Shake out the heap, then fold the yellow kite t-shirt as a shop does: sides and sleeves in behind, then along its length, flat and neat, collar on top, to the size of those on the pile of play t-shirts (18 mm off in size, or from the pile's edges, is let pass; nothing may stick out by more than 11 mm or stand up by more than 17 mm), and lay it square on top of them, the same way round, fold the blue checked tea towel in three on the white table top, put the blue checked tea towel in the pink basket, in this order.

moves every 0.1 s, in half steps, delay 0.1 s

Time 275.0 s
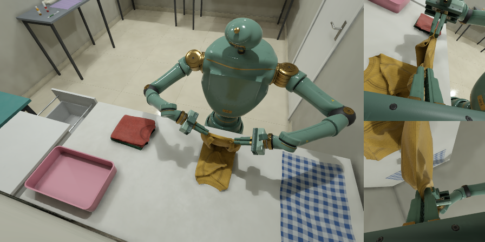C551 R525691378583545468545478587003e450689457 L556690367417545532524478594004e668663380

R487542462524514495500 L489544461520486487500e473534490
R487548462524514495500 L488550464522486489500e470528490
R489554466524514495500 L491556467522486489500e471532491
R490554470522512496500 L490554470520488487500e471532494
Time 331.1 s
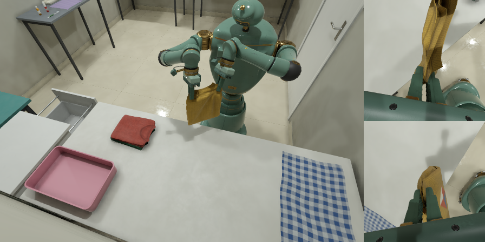C551 R503670426496596474462522590008e472653492 L538669442472590466462522590008e620637433

R463500535512484516500e480470527 L453498557512484516500
R466498535512484516500e481468529 L456498555512484516500
R471498534512484516500e485468526 L461500551511486514500
R474498532512486513500e488468524 L467498549512486513500
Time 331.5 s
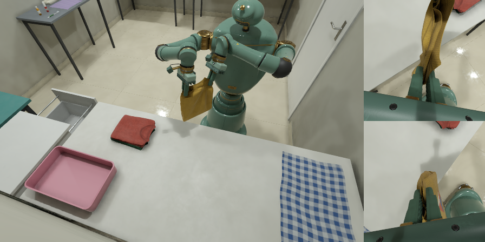C551 R496670433487597481450510586008e468647498 L529670453466589470450510586008e612636437

R478500531513486510500e491466522 L470498547514486512500
R481498529514488509500e494466519 L472496543513488510500
R484498529514488509500e496468518 L475498543514488509500
R484498529513488510500e496472518 L475498543514488509500
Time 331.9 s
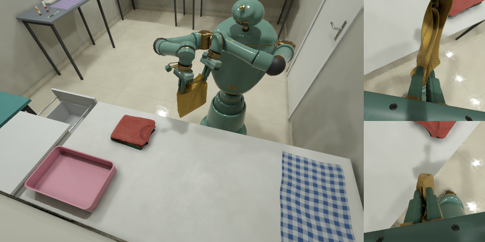C551 R492670439482598489442499582008e467640503 L524669462463589475442499582008e606635441

R484500529513488510500e496474518 L477500542514488509500
R485498531514488509500e499470516 L477498542514488509500e489502508
R485498531516490508500e500470517 L478498541514488509500e482500513
R487498530516490508500e502468516 L478498541514490509500e482500513
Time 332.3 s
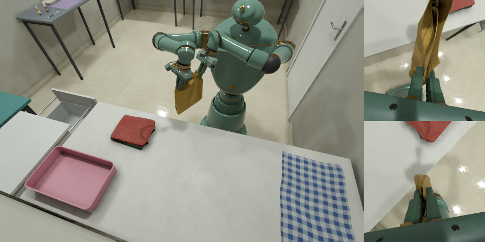C551 R489670445477597497436487576008e466634507 L518669470459589481436487575008e601635444

R490498530514490509500e505468514 L479500543516490508500e484506512
R491498532514492509500e507466512 L483498540516490508500
R491500532517492510500e508466511 L485498541517492510500
R494498529519492509500e510468507 L487498537517494510500
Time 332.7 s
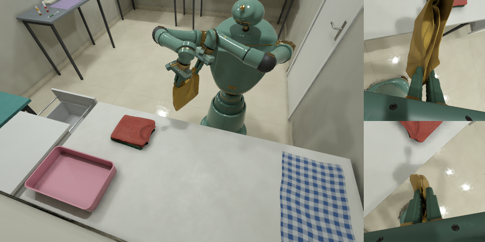C551 R487670451470595506432474569008e467627510 L514669479455589488432475569008e598636446

R497498530518494507500e512468506 L490500537518496507500
R497498532518496507500e515466506 L490500537519496506500
R498498531519498506500e518464504 L492498536520496507500
R500498527519500506500 L495498534519498509500
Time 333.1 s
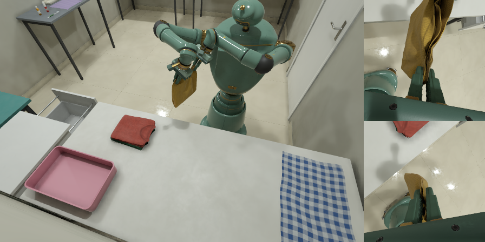C551 R486670458466592518431462562008e470620511 L512669487451587499431462562008e596639447

R500498517511500504500 L498498521511500504500
L502500509506500501500
hold
hold
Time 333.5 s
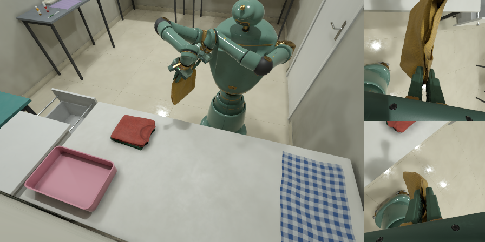C551 R486670460464591522432458560008e471618511 L512669490450586504432458560008e596640446

R503498500
L500498500
hold
R503498500
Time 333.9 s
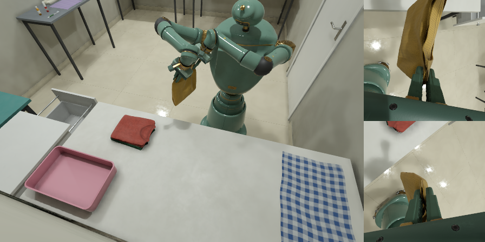C551 R486670460464591522432458560008e471618511 L512669490450586504432458560008e596640446

hold
hold
hold
hold
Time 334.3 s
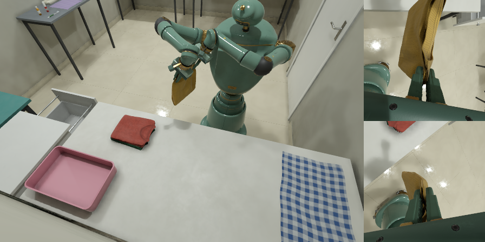C551 R486670460464591522432458560008e471618511 L512669490450586504432458560008e596640446

hold
hold
hold
hold
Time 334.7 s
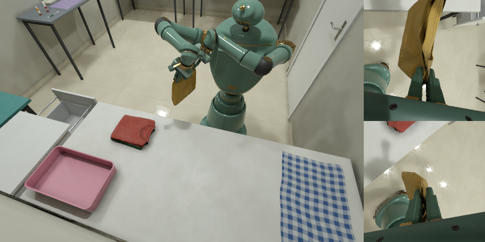C551 R486670460464591522432458560008e471618511 L512669490450586504432458560008e596640446

hold
hold
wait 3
B500498501
B501493502
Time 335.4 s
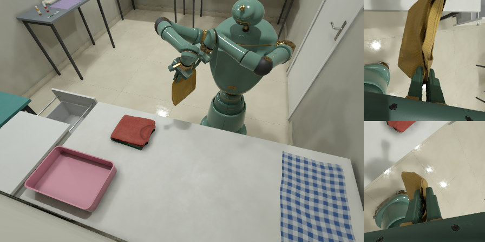C551 R486670460464591522432458560008e471618511 L512669490450586504432458560008e596640446

B503488505
B504482507
B505476509
B506470512
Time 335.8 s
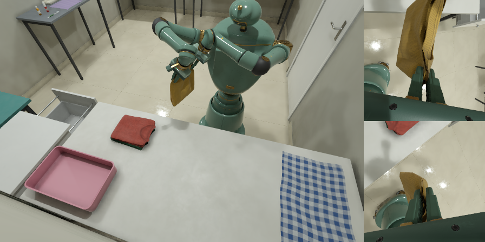C551 R481670459464591522431458559008e464618509 L506669489450586503431458559008e590640447

B507464514
B508459515
B509455517
B511451519
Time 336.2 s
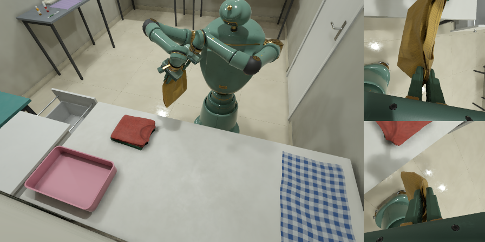C551 R469670456463591520429458556008e448618505 L492669487450586501429458556008e577640449

B512447521
B512444522
B512442522
B513438523
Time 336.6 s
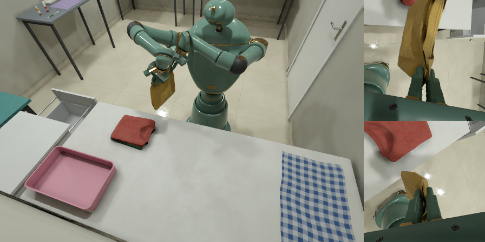C551 R451670450462591518425458552008e427618498 L472669483450586498425458551008e559640450

B513438524
B514437525
B514436525
R501500502501498502500 B514436525
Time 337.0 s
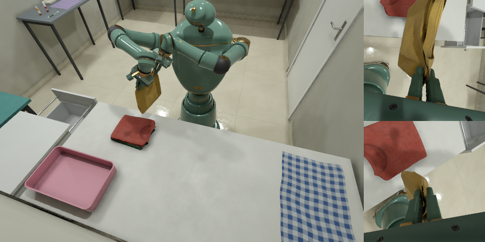C551 R430670443460591515422458546008e403618488 L450669477450586494422458546008e538640451

B513438524
R503498500 B513437524
B513440523
B513443522
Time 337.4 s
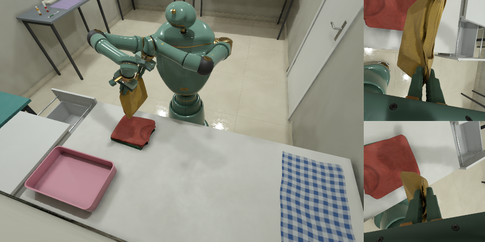C551 R410670434459590512418458539008e380618477 L427669469451586490418458540008e518640449

B512445521
B510450519
R502498503500500500500 B510453518
B509457516
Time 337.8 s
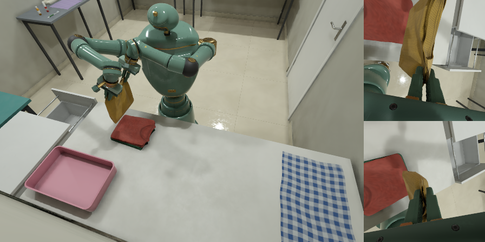C551 R394670425458590509416458534008e362618466 L408669461451586487416458535008e501640447

B508462514
B507468512
R504496502 B505473511
B504478509
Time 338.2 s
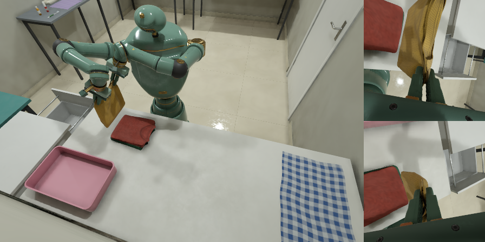C551 R383670418458590508415458531008e350618459 L396669455452586485415458531008e490640445

B503485506
B502491503
L504498502
hold
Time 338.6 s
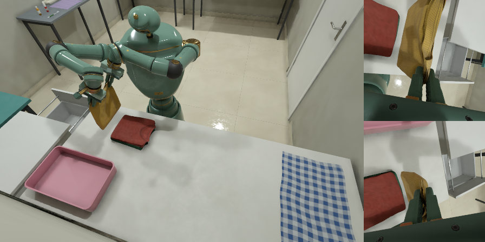C551 R379670415458590507414458529008e347618457 L392669452452586485414458530008e486640444

hold
hold
hold
hold
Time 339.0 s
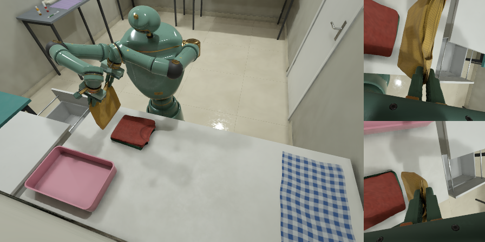C551 R379670415458590507414458530008e347618457 L392669452452586485414458530008e486640444

hold
hold
hold
R502510499502500499500 L502510499502500499500
R502520496504500495500 L502520496502500496500
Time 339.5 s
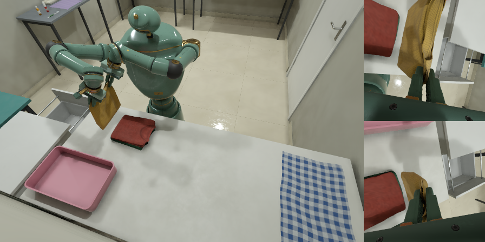C551 R380672415458591508414458529008e347618456 L392671452453587485414458530008e487641444

R504522492505502494500 L502522493504500495500
R505522494504502495500 L504522495505500494500
R508522494504500495500 L508522494504500495500
R508520494504500495500 L508520494502500496500
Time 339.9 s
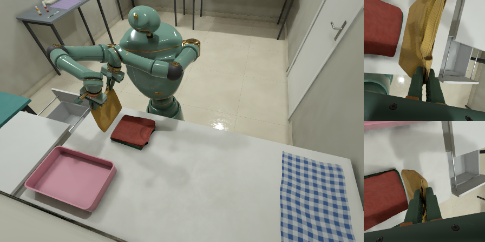C551 R381676414462592511413461529008e347622454 L393675451456589488413461529008e486643444

R510518493502502496500 L508518494502500496500
R511516494502502496500 L510516493505500496500
R512516496 L511516494503500498500
R512514496502500499500 L512514496502500499500
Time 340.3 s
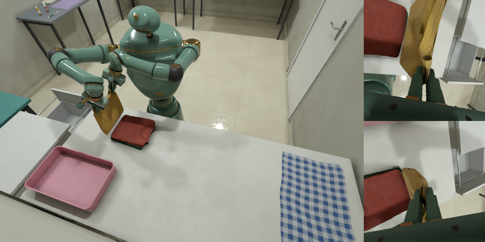C551 R383680412465593513412462529008e348625452 L395679449458590490412462529008e488646443

R515512496 L513512498502500499500
R516508495 L516510498
R518508497 L519508496502500499500
R519508496502500499500 L521508495
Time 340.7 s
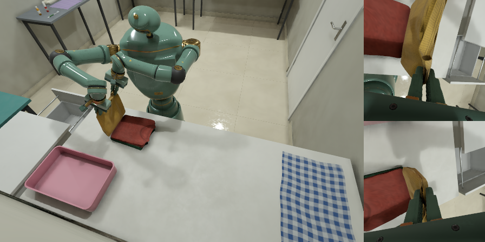C551 R386683411465593514412462529008e350626449 L398682448458590491412462529008e491647442

R522506493 L521508495
R524506492 L522506493
R524508495 L525506494502500499500
R525508494 L525508494
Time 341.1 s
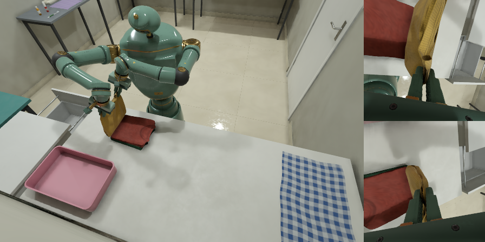C551 R391684409465593515412462529008e354627446 L403683447458591491412462529008e496649440

R525508494 L525510494
R525508494502500499500 L525510494e524516495
R525510494 L525510494502500499500
R526512491 L525512494
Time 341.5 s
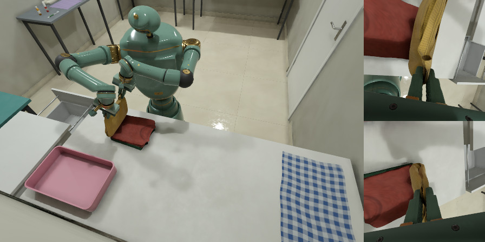C551 R396687408466593516412462529008e359628443 L408686445459591492412462529008e501652439

R526514491501500502500 L527514493503500500500
R527516493 L527516493502500503500
R530518493502500503500 L528518491502500503500
R530518493501500504500 L527518493502500503500
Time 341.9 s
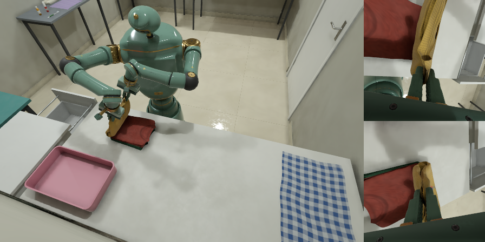C551 R402690405464592517413461529008e366630440 L414689443457590493413461529008e508656439

R528520491501500504500 L528520491502500503500
R527518493502500503500 L528520494502500503500
R518512497 L518512497
hold
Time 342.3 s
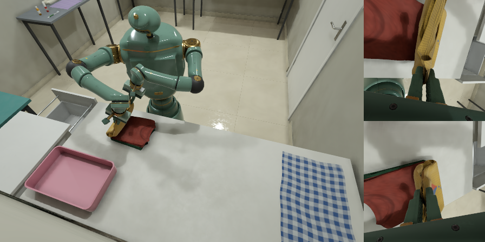C551 R408694404462590519414458528008e372632437 L419693441455589495414458529008e515661439

hold
hold
L501500502501498502500
hold
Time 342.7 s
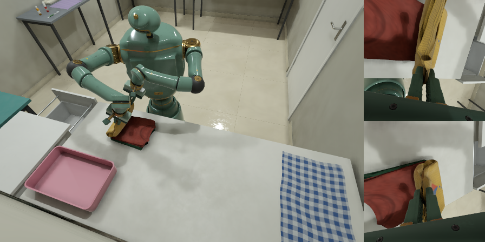C551 R408694404462591518414458528008e372632437 L419693441455589495414458528008e515661439

R498498501
R497498500
hold
hold
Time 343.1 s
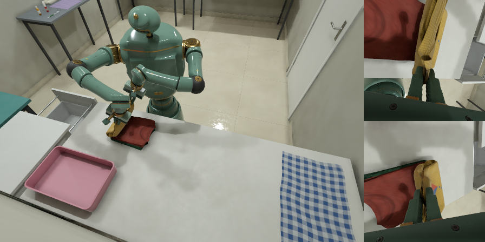C551 R407694404462591518414458528008e372632437 L419693441455589495414458528008e515661439

hold
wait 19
R510504497501500502500 L510504497
R521512495 L521510495
R525516494500500503500 L525516494501500502500
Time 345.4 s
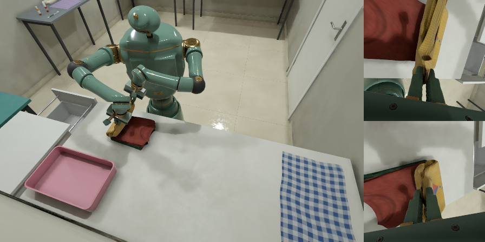C551 R409695403461590519414457528008e375633436 L421694441455589495414458528008e517662439

R522516493500500503500 L522516493
R521516495 L521518495501500502500
R521518495501500502500 L522518496502500503500e526530508
R522520493500500503500 L522520493
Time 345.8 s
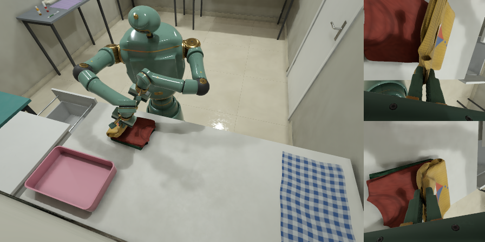C551 R414699401460590520415456528008e381636434 L426698439453588496415456528008e523667440

R522520493500498503500 L522520493501498504500
R521520495501498504500 L521520495
R519520496 L521522495502500503500
R519524496501500504500 L519524496502500503500
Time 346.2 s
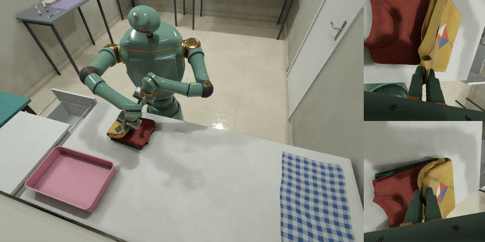C551 R419704400457588520416453527008e387640432 L431703437451587497416453528008e528673442

R521524495 L519524496501500504500
R521526495502500503500 L519526496501500504500
R519528496502500503500 L519528496504500505500
R519530496502500506500 L519530496504500505500
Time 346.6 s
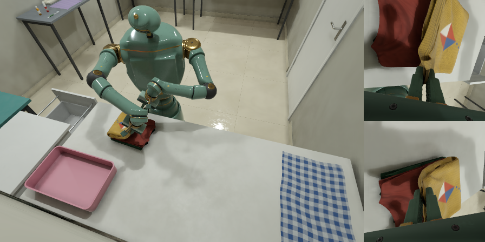C551 R423710398455587522418450527008e394645432 L435709436448585498418450527008e534679446

R519530496502500506500 L519532496504500505500
R519532496502500506500 L519532496505500506500
R516530495502500506500 L516530495503500508500
R510518497 L510518497
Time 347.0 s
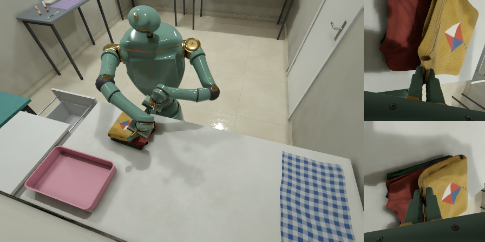C551 R427718397451584524420445526008e403652432 L439717435444583501420445526008e539686450

L503506500
R498498501
hold
hold
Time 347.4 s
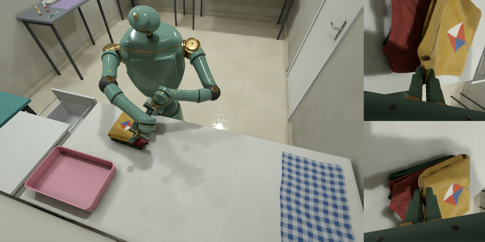C551 R427718397451584524420446526008e404653432 L439717435444583500420446526008e540686451

hold
R503506500 L503506500
R506514498501500502500 L506514498501500502500
R508518497 L508516497
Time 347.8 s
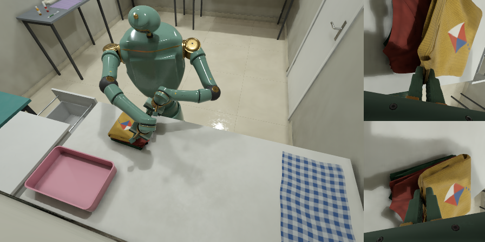C551 R428719397450583524421445526008e405654432 L440719434443582500421445527008e540687451

R508518497 L506516498
R505514496500500503500 L504516499501500502500
R506516498 L506518498502498503500
R509516498 L508518497
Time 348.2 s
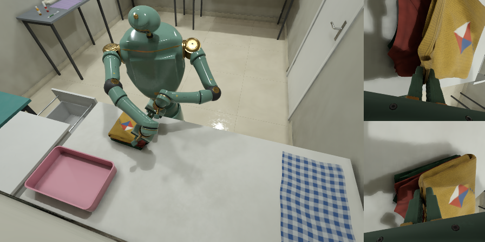C551 R429723396449582524422444526008e410658433 L441722434442582501421444526008e542690453

R508518497 L508516497500500503500
R505518496500498503500 L506516498
R506516498 L506516498501500502500e503518510
R506510498 L504512499
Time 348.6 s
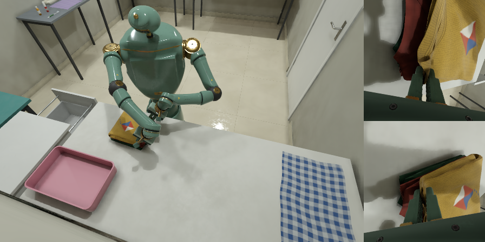C551 R431727395448582524422442525009e414662434 L443726433441580501423442526008e543693456

R500506497500500500495
R500504500499500498495
hold
R502506499500500497500
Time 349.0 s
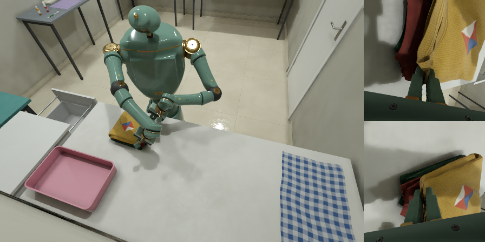C551 R430727395447581524423442526008e414663435 L443726433440580502423442526008e543694456

hold
hold
hold
R497502500499500498515 L494500499500500497514
R492498503499500498512 L490496503500500497512
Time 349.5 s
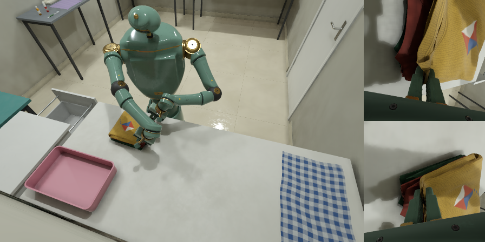C551 R430727395447581525423442525010e414663435 L443726433440580502423442526008e543694456

R490494503 L490494503
R491490502500500497510 L492492503499500498510
R497490502 L495492504
R498492501 L498494501
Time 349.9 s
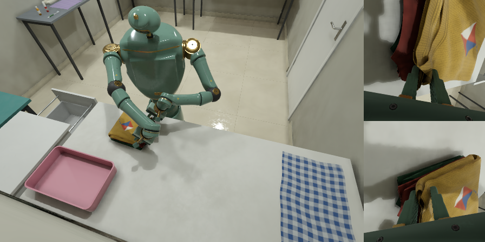C551 R429726396448582525422443525030e411661433 L441725433441581501422443526030e541693454

R502494499499500498500 L503494500
R506496498498500497500 L507496500
R513498498498500497500 L513496498
R519498496499500496500 L518498494
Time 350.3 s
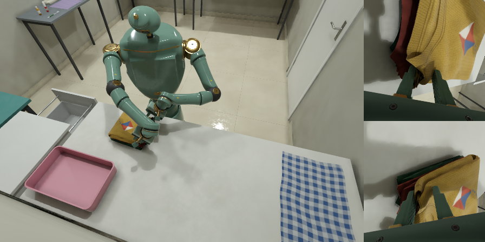C551 R430725395449583524421444526030e411660433 L442724433441581501422443526030e542692455

R522498493499500496500 L521498492
R524498495498500494500 L522496493
R522498496 L522496493
R521496495499500496500 L522496493
